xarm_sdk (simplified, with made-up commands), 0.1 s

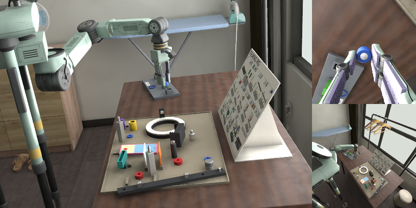R 698 61 904, 0 0 -100, -90 -44 0, 28. Base. Camera 315 -1636 1497, 18 91 -38, 97 -23 -11
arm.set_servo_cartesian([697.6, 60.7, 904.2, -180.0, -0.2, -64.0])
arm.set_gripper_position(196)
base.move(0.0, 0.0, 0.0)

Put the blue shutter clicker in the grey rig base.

arm.set_servo_cartesian([694.3, 112.6, 901.2, -180.1, 0.1, -63.3])
arm.set_gripper_position(135)
base.move(-0.1, 0.2, 0.0)
